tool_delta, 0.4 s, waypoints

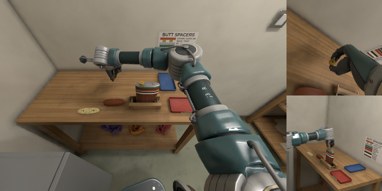R -181 427 528, -2 100 1, 4 -1 100, 18, tips 15 29 124, 24 63 125, 6 61 125, -10 42 59, -22 40 53. Base. Head -18 48. Camera 1368, 1 75 66, 100 -1 0

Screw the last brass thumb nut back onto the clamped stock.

R457482413500500523485t501509498i499494498m500498499r500500499l501501498 B500500500 E500500
